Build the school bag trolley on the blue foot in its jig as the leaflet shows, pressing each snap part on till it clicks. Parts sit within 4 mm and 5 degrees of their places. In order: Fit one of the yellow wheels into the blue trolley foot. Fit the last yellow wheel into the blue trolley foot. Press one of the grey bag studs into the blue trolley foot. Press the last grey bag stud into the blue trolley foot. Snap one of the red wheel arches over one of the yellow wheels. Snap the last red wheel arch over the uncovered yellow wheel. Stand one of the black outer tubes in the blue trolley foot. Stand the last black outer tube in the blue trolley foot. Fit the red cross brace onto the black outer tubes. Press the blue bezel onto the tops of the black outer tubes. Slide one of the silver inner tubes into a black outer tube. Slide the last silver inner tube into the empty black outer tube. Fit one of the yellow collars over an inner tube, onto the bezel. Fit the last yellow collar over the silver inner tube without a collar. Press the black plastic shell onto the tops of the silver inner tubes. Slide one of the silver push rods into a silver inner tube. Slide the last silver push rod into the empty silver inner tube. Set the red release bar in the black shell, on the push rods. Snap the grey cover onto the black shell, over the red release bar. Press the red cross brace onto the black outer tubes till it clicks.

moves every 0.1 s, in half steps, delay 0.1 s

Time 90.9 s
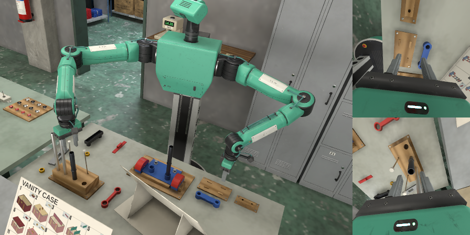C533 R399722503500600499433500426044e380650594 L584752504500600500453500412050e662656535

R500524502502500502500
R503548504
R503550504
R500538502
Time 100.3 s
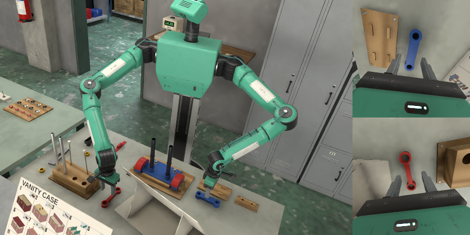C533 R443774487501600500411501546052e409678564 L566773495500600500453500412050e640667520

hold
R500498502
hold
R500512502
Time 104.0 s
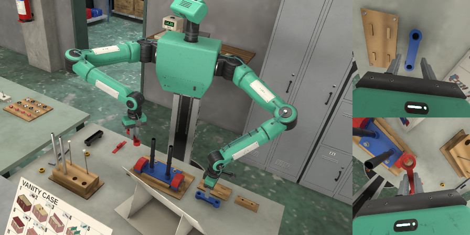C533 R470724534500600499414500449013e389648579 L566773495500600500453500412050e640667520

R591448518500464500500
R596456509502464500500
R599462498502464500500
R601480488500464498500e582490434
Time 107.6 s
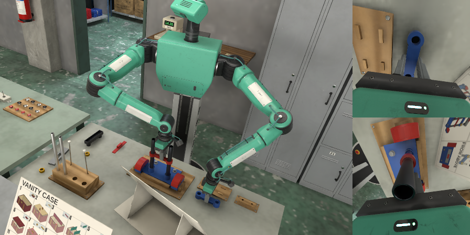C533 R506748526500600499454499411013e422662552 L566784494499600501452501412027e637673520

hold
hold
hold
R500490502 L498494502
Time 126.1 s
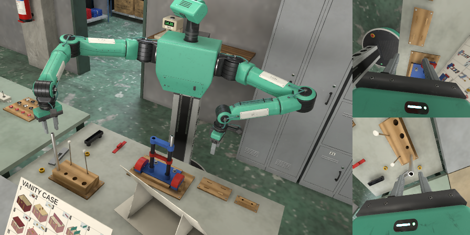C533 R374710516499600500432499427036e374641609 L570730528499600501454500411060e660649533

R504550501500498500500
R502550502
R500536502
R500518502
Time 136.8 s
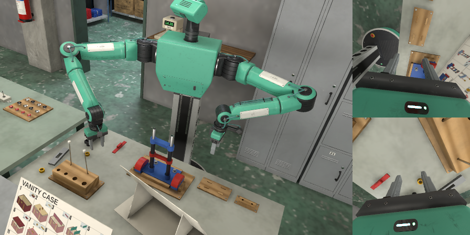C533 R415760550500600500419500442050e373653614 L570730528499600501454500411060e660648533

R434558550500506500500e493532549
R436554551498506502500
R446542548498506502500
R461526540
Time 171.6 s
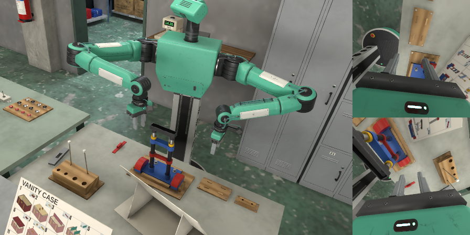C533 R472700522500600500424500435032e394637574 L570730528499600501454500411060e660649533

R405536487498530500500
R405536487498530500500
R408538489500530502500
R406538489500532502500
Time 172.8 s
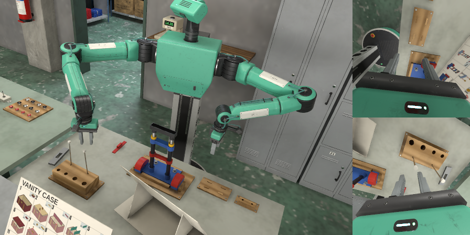C533 R413723513500600500400500495032e378647598 L570730528499600501454500411060e660649533

hold
hold
R498522498500500498500
R493546495501500494500
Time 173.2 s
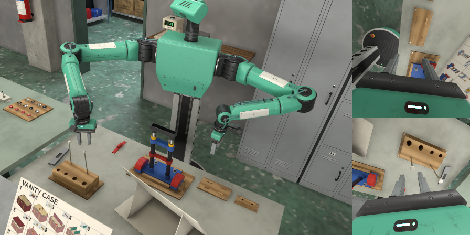C533 R412724513500600500400500496032e378648598 L570730528499600501454500411060e660649533

R495550497
R500540500
R500522502
hold
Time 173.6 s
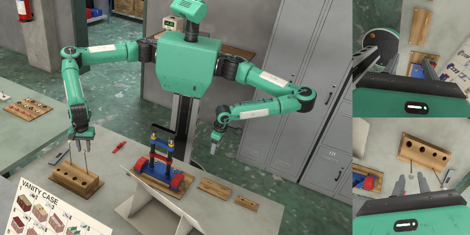C533 R411734512503600501400503496032e379652596 L570730528499600501454500411060e660649533

hold
R502498502500500500468
hold
hold
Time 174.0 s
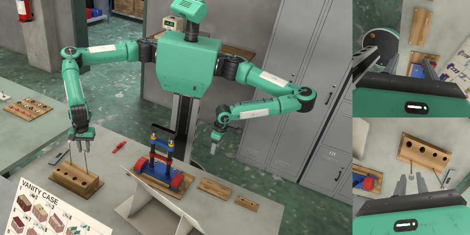C533 R411734512503600501400503496015e379653596 L570730528499600501454500411060e660649533

hold
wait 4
R499498504
hold
hold
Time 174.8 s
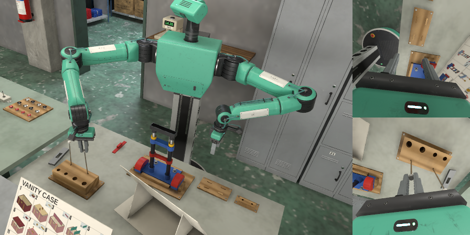C533 R411734512503600501400503496012e379653596 L570730528499600501454500411060e660649533

hold
R500468502
R502436502
R504420499
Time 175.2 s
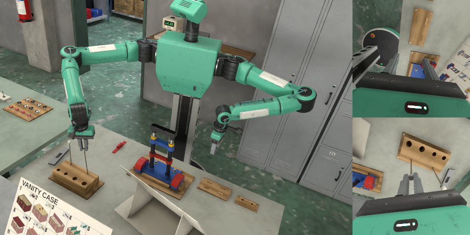C533 R411730512503600501400503496012e379652597 L570730528499600501454500411060e660649533

R508420499
R529418492e508464485
R554418482
R572420480
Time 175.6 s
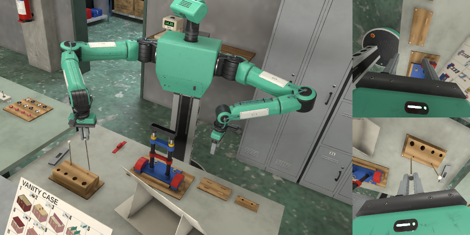C533 R415712511503600501400503496012e378645597 L570730528499600501454500411060e660649533

R582426483500500502500
R585430488
R586432492
R586434496498500500500
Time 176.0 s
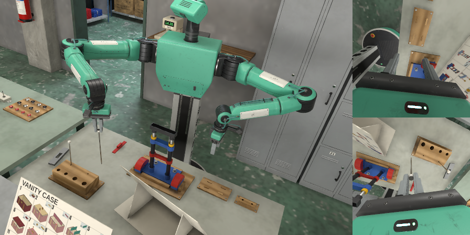C533 R433696507501600501400501496012e384638588 L570730528499600501454500411060e660649533

R589434498e536462457
R587436500
R587434504
R586436510
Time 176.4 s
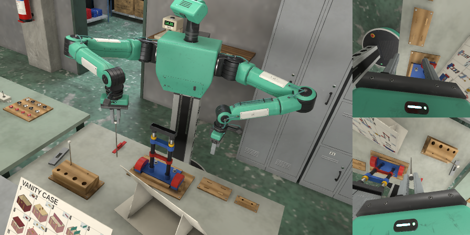C533 R452682506501600500400501496012e391630579 L570730528499600501454500411060e660649533

R588436512500500500500
R587438514
R589436518
R588438522500500500500e552456469
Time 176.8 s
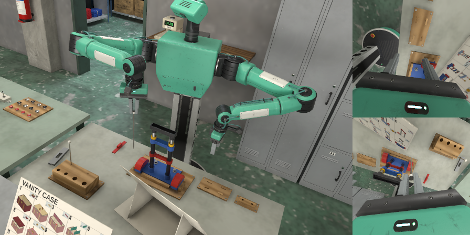C533 R472669508501600500400501496012e400622571 L570730528499600501454500411060e660649533

R588440524498500502500
R587442530
R588444534
R586448539
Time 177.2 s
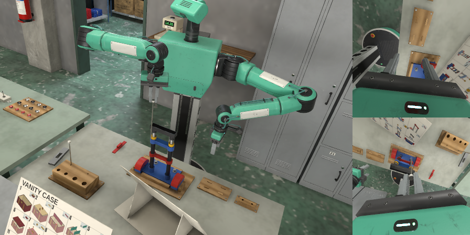C533 R491656514499600499400499496012e412612565 L570730528499600501454500411060e660649533

R585458543
R568478541
R549496536500500500500
R525500521
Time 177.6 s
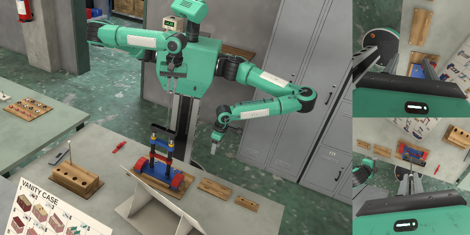C533 R507649521499600499400499496012e423605561 L570730528499600501454500411060e660649533

hold
hold
hold
hold
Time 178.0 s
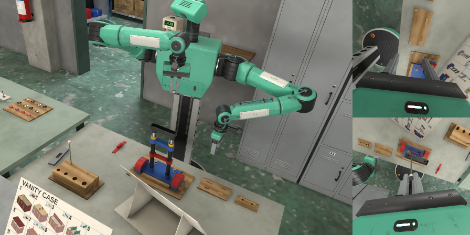C533 R510649523499600499400499496012e425604560 L570730528499600501454500411060e660649533

R499498504
R497500505
hold
hold
hold
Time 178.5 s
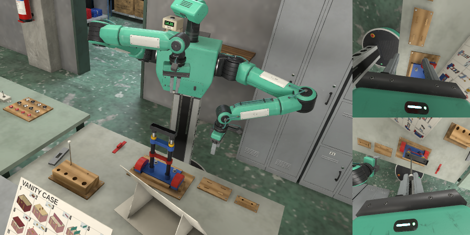C533 R510650523499600499400499496012e425605560 L570730528499600501454500411060e660649533

hold
R510510497
R521524491
R519526491
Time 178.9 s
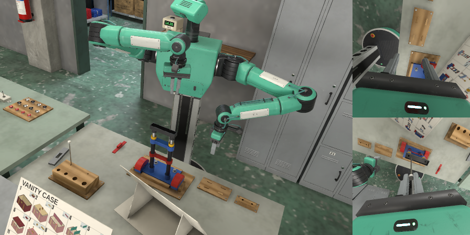C533 R512651523499600499400499496012e426605560 L570730528499600501454500411060e660649533

R512520496
R504516501
R499516504
hold
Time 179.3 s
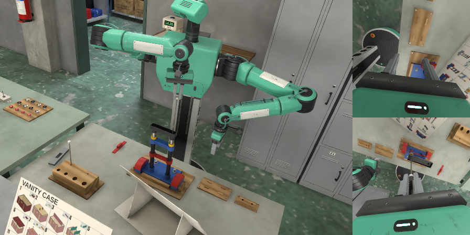C533 R514656521499600499400499496012e428607557 L570730528499600501454500411060e660649533

hold
hold
R498520502
R498542500
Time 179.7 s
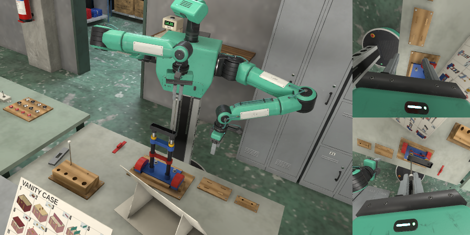C533 R514658521499600499400499496012e428608557 L570730528499600501454500411060e660649533

R498554500
R498558502e499524490
R498574502500500500500e498530488
R499588504
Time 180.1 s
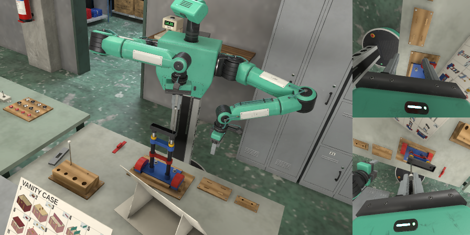C533 R514671521499600499400499496012e427613555 L570730528499600501454500411060e660649533

R498594502
R498594502
R499586504
R499574504
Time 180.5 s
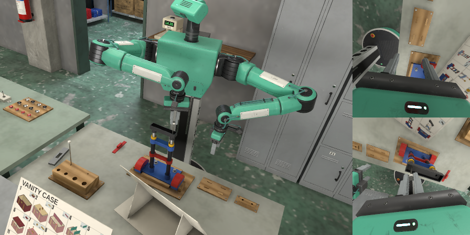C533 R514692521499600500400499496012e427622552 L570730528499600501454500411060e660649533

R499552504
R499530504
R498514502
R498502502
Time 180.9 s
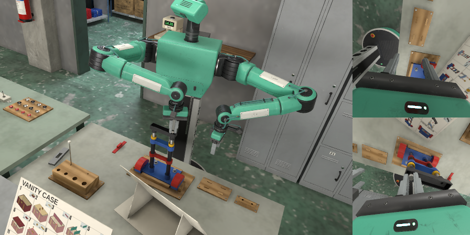C533 R514702521499600500400499496012e427629550 L570730528499600501454500411060e660649533

hold
hold
R498498502500500500510
hold
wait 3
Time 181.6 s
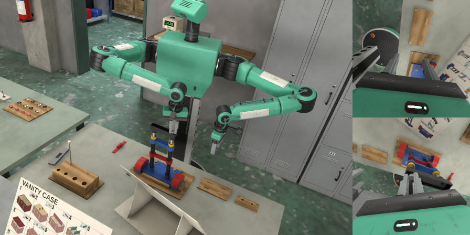C533 R514702521499600500400499496016e427630550 L570730528499600501454500411060e660649533

hold
R488484504500500500510
R472456504500502500500
R446450505500504500500
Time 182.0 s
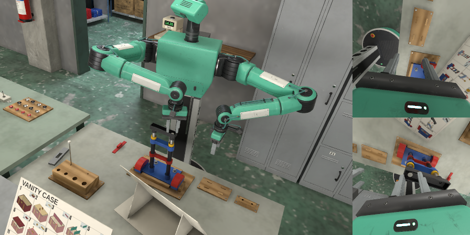C533 R513700521499600500400499496032e427629550 L570730528499600501454500411060e660649533

R414470506500506500500
R396494506500506500500e420498551
R390506505500506500500
R394514507500506500500
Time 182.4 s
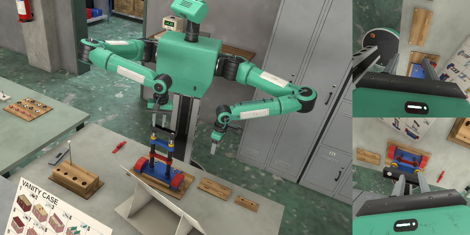C533 R494695522499600499400499501032e413626559 L570730528499600501454500411060e660649533

R394522507500506500500
R394524507500506500500
R396526508500506502500e442516561
R396528506500506502500
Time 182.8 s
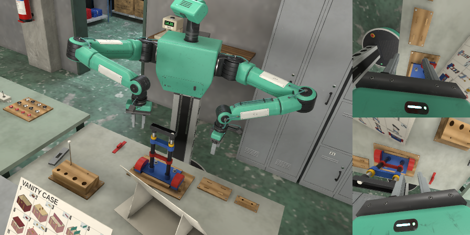C533 R471700523500600500400500505032e396630573 L570730528499600501454500411060e660649533

R398528506500506500500
R398530506500506500500
R396530506500506500500
R396530506500506502500e466516557
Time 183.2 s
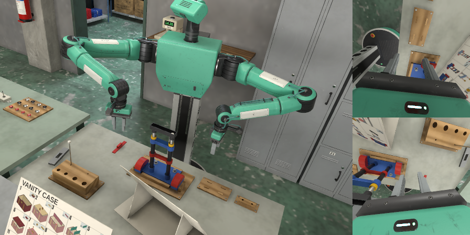C533 R448707523500600500400500510032e385635588 L570730528499600501454500411060e660649533

R398530506500506502500e473516550
R400530504500506500500e475520550
R398530506498506500500e477518552
R398528506498506502500e482514545
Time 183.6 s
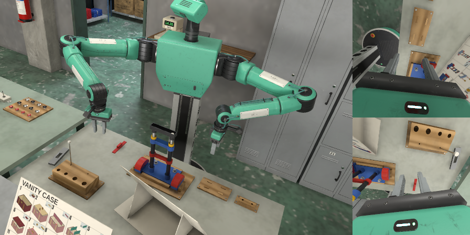C533 R425714524500600500401500514032e377639601 L570730528499600501454500411060e660648533

R398526506500506500500e485514538
R400526506500506500500
R398526506500506502500
R408522507500506502500
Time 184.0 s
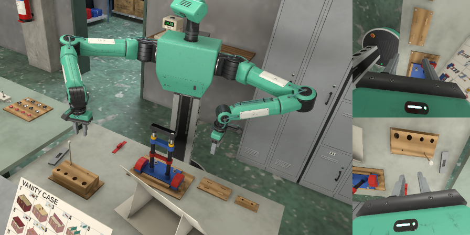C533 R402720525500600500402500519032e374642610 L570730528499600501454500411060e660648533

R424514504
R452506503498502500500
R480502503
hold
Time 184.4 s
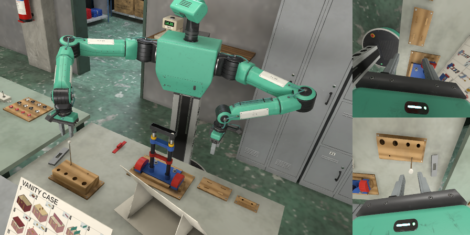C533 R388723526500600500402500521032e372645615 L570730528499600501454500411060e660648533

hold
hold
hold
R502496500
R504496499
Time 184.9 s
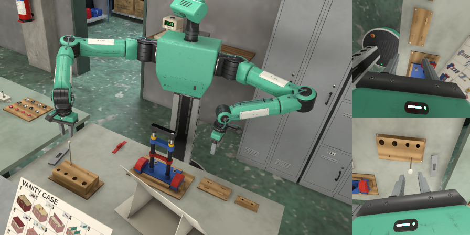C533 R388723526500600500402500521032e372645615 L570730528499600501454500411060e660648533

hold
hold
hold
R505524507498502502500
R508548511496502503500
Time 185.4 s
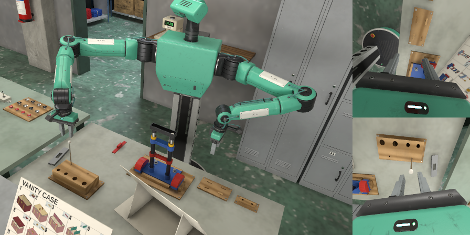C533 R388723525500600500402500521032e372645615 L570730528499600501454500411060e660648533

R505550507
R503538504498500500500e503508490 Le497500496
R500520502e503498492
Re501500494
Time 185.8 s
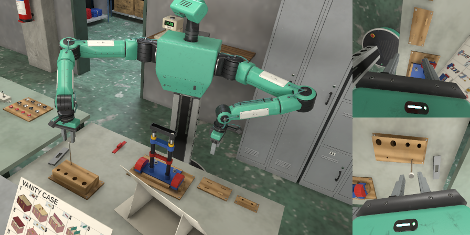C533 R389733527499600498402499522032e372648615 L570730528499600501454500411060e660648533

R502498502
R502498502500500500468
hold
hold
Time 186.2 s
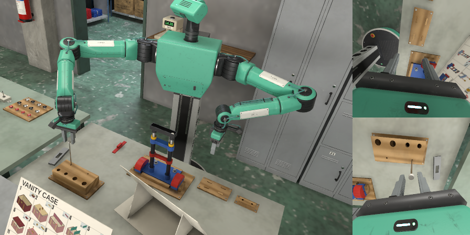C533 R389734527499600498402499522022e372647614 L570730528499600501454500411060e660648533

hold
hold
hold
R500468502
R502438502
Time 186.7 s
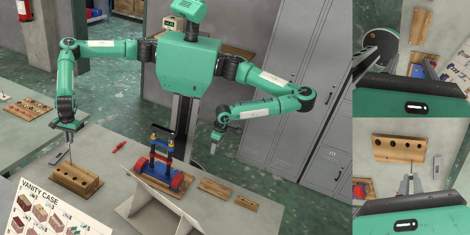C533 R389734527498600498402499522012e372647614 L570730528499600501454500411060e660648533

R504424501
R508422501
R527420492
R550420481e508472473
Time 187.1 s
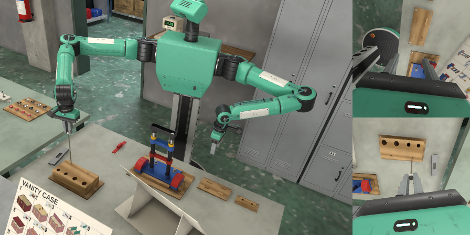C533 R390717526498600498403499522012e372644617 L570730528499600501454500411060e660648533

R569424476e513464462
R580432479
R582436483
R585436484
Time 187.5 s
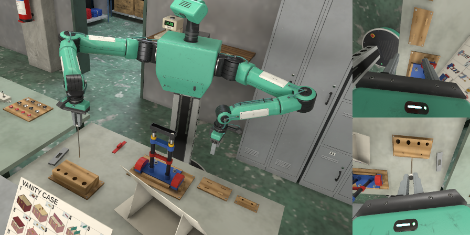C533 R406701521498600498403499522012e374637611 L570730528499600501454500411060e660649533

R585440488502500498500
R587438490
R588440494
R588440496e528462456
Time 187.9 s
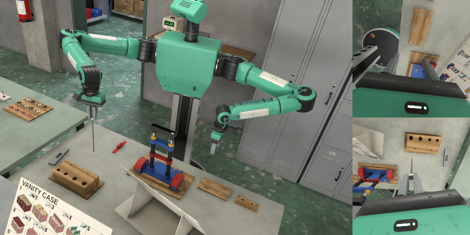C533 R424688518499600499403499522012e378631602 L570730528499600501454500411060e660649533

R589440500
R587440502
R588440506
R588442508
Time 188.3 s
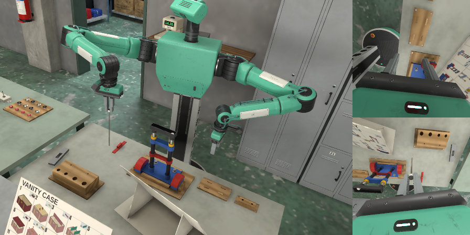C533 R444675518498600499403499522012e384623592 L570730528499600501454500411060e660649533

R588444510e541460458
R588442512e545456459
R589442516502500498500e547460461
R590446520e547462463
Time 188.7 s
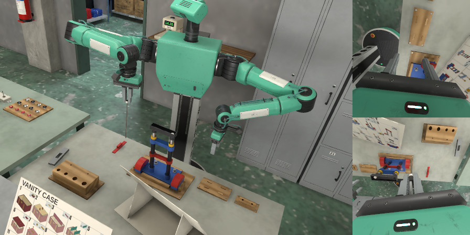C533 R463663520499600499403499522012e393614584 L570730528499600501454500411060e660648533

R590448522
R590450526
R589454532
R586462537
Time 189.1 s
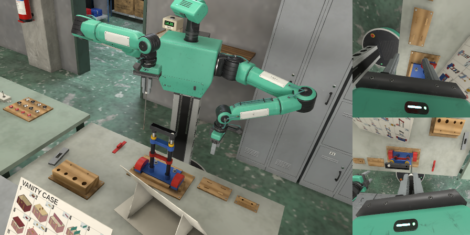C533 R483652524499600499403499522012e404605576 L570730528499600501454500411060e660648533

R569482535
R551500529
R525504517
R505500507
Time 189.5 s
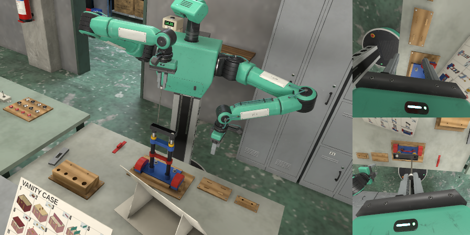C533 R497649531499600499403499522012e413599572 L570730528499600501454500411060e660648533

hold
hold
hold
hold
hold
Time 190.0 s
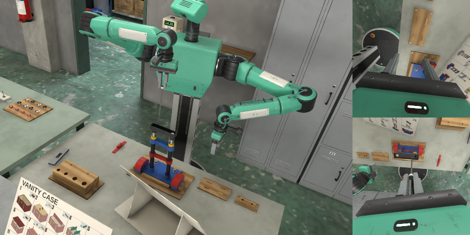C533 R498649531499600499403500522012e414599571 L570730528499600501454500411060e660648533

R496500503
hold
hold
hold
R485512510
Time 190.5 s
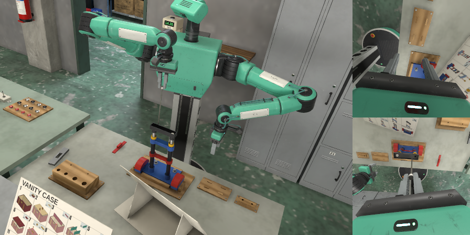C533 R497650531499600499403500522012e413599571 L570730528499600501454500411060e660648533

R476526513
R476526513
R485520510
R495518505
